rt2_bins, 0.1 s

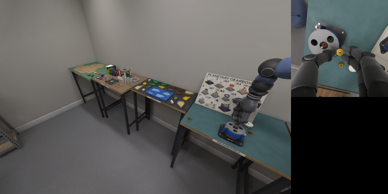R 509 -716 96, -1 0 -100, 83 -56 -1, 14, tips 0 -20 176, 15 16 177, -15 16 177. Base. Camera 140 -25 614, 82 -15 -56, -18 -98 -1

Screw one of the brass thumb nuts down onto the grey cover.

0 128 128 128 128 129 167 224 128 127 128 128 129 128 128 130 128 128 128 128
